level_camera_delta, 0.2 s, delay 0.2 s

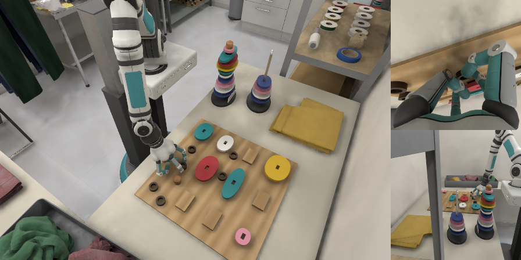R -88 829 521, 39 92 -8, 90 -40 -19, 56, tips 0 28 100, 26 -8 108, 23 32 148, -24 32 148, -26 -8 108. Base. Camera 842, 0 76 65, 100 0 0

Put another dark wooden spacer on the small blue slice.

R499502501500500501481t500500500i499500501m492489497r505493499l501501500 B500500500
